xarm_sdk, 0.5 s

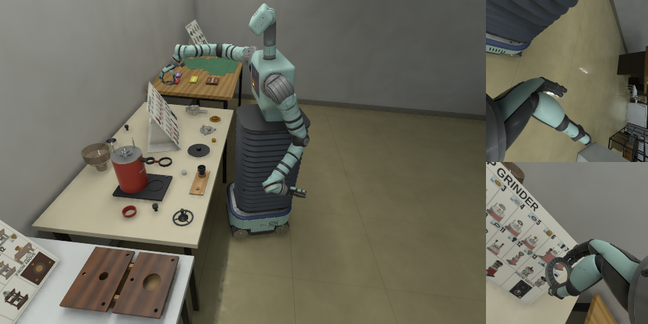R 575 -330 1003, 0 0 -100, 100 3 0, 51, tips 12 5 104, 18 68 105, 3 68 105. L -130 396 652, -89 45 7, 31 49 81, 81, tips 13 10 103, 18 -89 104, 3 -90 105. Base. Camera 422 1308 1633, -17 -77 -62, -98 17 5
right.set_servo_cartesian([575.5, -329.8, 1003.1, -179.8, 0.0, 91.5])
right.set_gripper_position(535)
right.move_thumb(12.2, 4.6, 104.4)
right.move_index(18.1, 67.9, 105.2)
right.move_middle(3.4, 68.0, 104.9)
left.set_servo_cartesian([-130.2, 396.2, 652.5, 85.2, -35.3, -113.8])
left.set_gripper_position(850)
left.move_thumb(12.7, 10.3, 103.3)
left.move_index(17.8, -89.0, 104.3)
left.move_middle(3.5, -89.5, 105.2)
base.move(0.0, 0.0, 0.0)

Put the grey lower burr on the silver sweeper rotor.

right.set_servo_cartesian([587.3, -290.7, 1058.6, -179.9, -0.4, 98.1])
right.set_gripper_position(377)
right.move_thumb(12.8, 19.3, 103.6)
right.move_index(17.7, 58.3, 104.2)
right.move_middle(3.6, 62.7, 104.1)
left.set_servo_cartesian([-130.4, 396.4, 652.5, 85.3, -35.3, -113.8])
